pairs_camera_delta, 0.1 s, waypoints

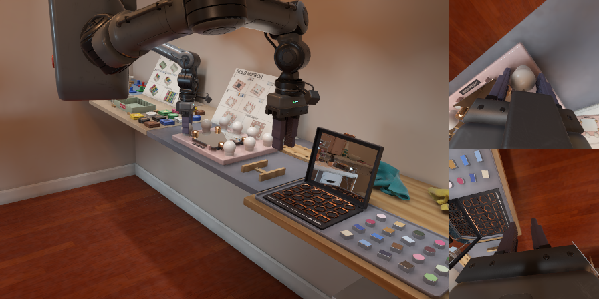R 144 -16 967, -5 94 33, -80 16 -58, 30. L -160 -89 1697, -4 94 33, 12 -33 94, 56. Base. Camera 543, 5 -94 -33

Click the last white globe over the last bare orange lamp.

R: position x=+0 y=+1 z=+0 rotation rx=-0.1 ry=+0.1 rz=-0.2 | L: position x=+0 y=-2 z=-1 rotation rx=-0.2 ry=-0.3 rz=+0.4 | base forward=+0 left=+0 turn_left=+0.0
